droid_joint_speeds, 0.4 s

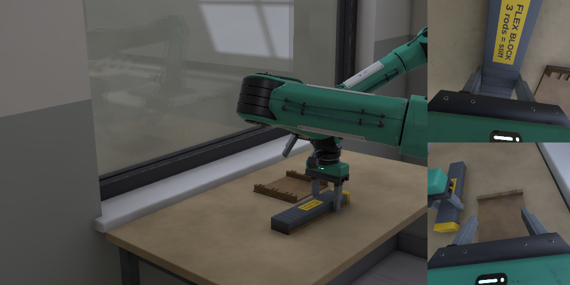R joints 105 32 -130 87 -7 36 -92, 654 -64 99, 1 79 -61, 100 -1 1, 84. L joints 98 21 -115 109 90 -67 173, 495 36 18, 0 0 -100, 100 -6 0, 58. Torso joints 531. Base. Camera -266 1308 626, 65 -70 -28, -74 -67 -3

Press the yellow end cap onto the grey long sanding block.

[0.00, 0.00, 0.00, 0.00, 0.00, 0.00, 0.00, 0.24, -0.01, 0.01, 0.00, 0.00, 0.01, 0.01, -0.02, 0.24, 0.000, 0.000, 0.000, 0.000]
